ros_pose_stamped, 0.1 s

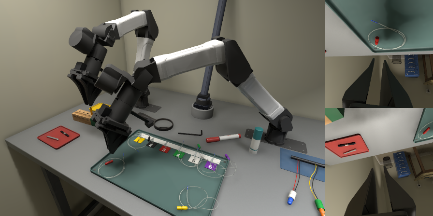R 360 -309 140, 62 -2 -78, 5 100 1, 19. L 444 -135 60, 56 -29 -77, 48 88 2, 18. Camera 751 217 422, -77 -44 -46, -49 87 -1
right_pose: {position: {x: 0.3601, y: -0.3089, z: 0.1396}, orientation: {x: 0.024, y: 0.944, z: -0.002, w: 0.328}}
right_gripper: {position: 0.0190}
left_pose: {position: {x: 0.4444, y: -0.1348, z: 0.0602}, orientation: {x: 0.234, y: 0.912, z: -0.075, w: 0.327}}
left_gripper: {position: 0.0179}

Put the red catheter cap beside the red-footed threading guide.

right_pose: {position: {x: 0.3604, y: -0.3087, z: 0.1397}, orientation: {x: 0.017, y: 0.944, z: -0.002, w: 0.329}}
right_gripper: {position: 0.0188}
left_pose: {position: {x: 0.4440, y: -0.1436, z: 0.0367}, orientation: {x: 0.224, y: 0.916, z: -0.071, w: 0.324}}
